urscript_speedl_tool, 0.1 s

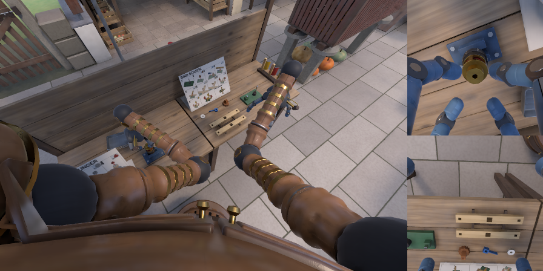R 371 727 564, 0 100 0, -99 0 15, 195, tips 0 -110 179, 109 0 179, 0 109 179, -109 0 179. L -358 847 429, 0 100 0, -52 0 -85, 57, tips 0 39 179, 38 0 179, 0 -38 179, -38 0 179. Base. Camera 1058, 0 87 49, 100 0 0

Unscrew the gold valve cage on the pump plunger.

speedl(in_tool([0.000, 0.000, 0.000, 0.00, 0.00, 0.00]), a=5) # right
rq_move(0) # right
set_thumb([0.000, 0.000, 0.000]) # right
set_index([0.000, 0.000, 0.000]) # right
set_middle([0.000, 0.000, 0.000]) # right
set_ring([0.000, 0.000, 0.000]) # right
speedl(in_tool([-0.006, -0.008, 0.049, 0.00, 0.00, 1.31]), a=5) # left
rq_move(193) # left
set_thumb([0.000, 0.000, 0.000]) # left
set_index([0.011, 0.000, -0.007]) # left
set_middle([0.000, -0.011, -0.007]) # left
set_ring([-0.011, 0.000, -0.007]) # left
set_base([0.000, 0.000, 0.00])
